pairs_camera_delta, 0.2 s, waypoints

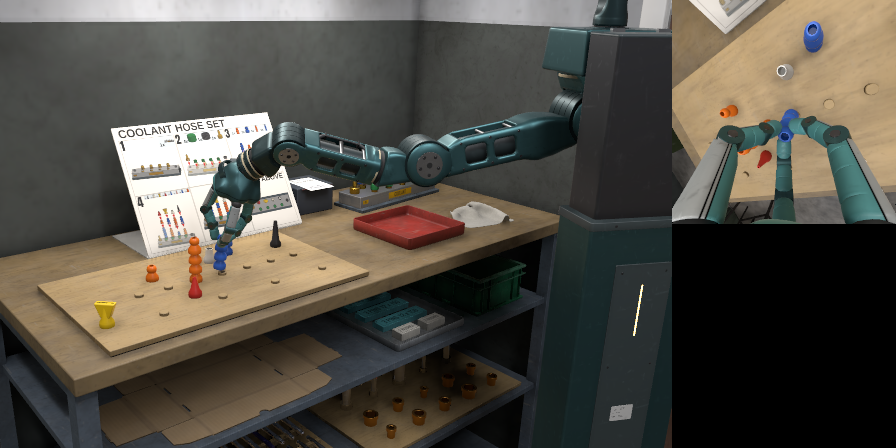R -228 24 1388, -33 87 37, 90 40 -14, 13, tips 0 -12 151, 14 8 153, -14 8 152. Base. Camera 548, 2 -95 -31

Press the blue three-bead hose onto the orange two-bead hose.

position x=+0 y=-9 z=-3 rotation rx=+0.0 ry=+0.0 rz=+0.1 grip=+9 thumb thumb_x=+0 thumb_y=+24 thumb_z=-16 index index_x=-34 index_y=-19 index_z=-29 middle middle_x=+34 middle_y=-19 middle_z=-28 | base forward=+0 left=+0 turn_left=+0.0
